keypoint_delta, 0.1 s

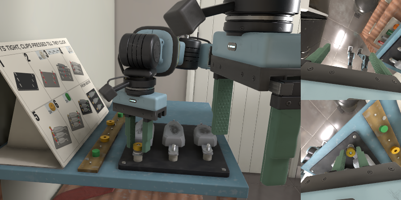R -19 251 560, 0 100 1, -85 0 53, 31. L 106 121 277, 0 100 0, -16 0 99, 110. Base. Camera 303, 1 25 97, 100 -3 0

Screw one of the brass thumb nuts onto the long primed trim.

R500500500474500516526500483 L500500500
